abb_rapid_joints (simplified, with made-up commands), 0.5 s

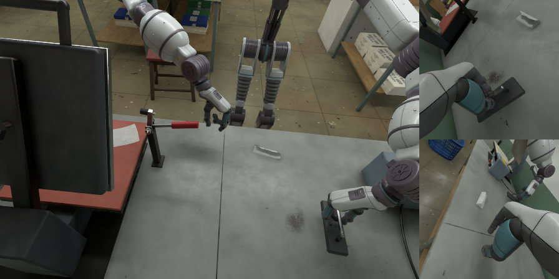R joints 75 73 -95 122 57 -29 -13, 517 -250 866, 24 -10 -97, 37 93 0, 20, tips 21 30 153, 23 86 154, 9 54 93. L joints 86 25 -85 49 101 -63 -86, 878 179 870, 23 21 -95, 13 96 25, 3, tips 22 -47 152, 29 -70 154, 6 -72 154. Torso joints 539. Camera 1168 -259 1574, -63 -1 -78, -8 99 6
T_ROB_R: MoveAbsJ [75.2,72.6,-95.2,122.4,57.0,-29.2,-13.0], v10, fine, tool0;
T_ROB_R: g_MoveTo 20.4;
T_ROB_R: Set_thumb [20.8,29.6,153.0];
T_ROB_R: Set_index [22.6,86.2,154.5];
T_ROB_R: Set_middle [8.8,54.4,93.1];
T_ROB_L: MoveAbsJ [85.7,25.4,-85.2,49.3,101.1,-62.8,-85.7], v10, fine, tool0;
T_ROB_L: g_MoveTo 3.0;
T_ROB_L: Set_thumb [22.0,-47.4,152.1];
T_ROB_L: Set_index [29.0,-69.7,154.3];
T_ROB_L: Set_middle [6.5,-72.0,154.4];
Set_torso [539.2];

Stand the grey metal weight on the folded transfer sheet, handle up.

T_ROB_R: MoveAbsJ [74.9,72.6,-95.3,122.4,56.7,-29.0,-12.9], v10, fine, tool0;
T_ROB_R: g_MoveTo 20.5;
T_ROB_R: Set_thumb [21.0,29.5,153.0];
T_ROB_R: Set_index [22.4,86.2,154.5];
T_ROB_R: Set_middle [8.8,54.4,93.2];
T_ROB_L: MoveAbsJ [87.1,35.1,-91.5,77.1,85.6,-52.1,-41.2], v300, fine, tool0;
T_ROB_L: g_MoveTo 0.0;
T_ROB_L: Set_thumb [24.1,-68.2,144.0];
T_ROB_L: Set_index [28.8,-54.5,148.3];
T_ROB_L: Set_middle [6.7,-63.3,150.5];
Set_torso [540.1];
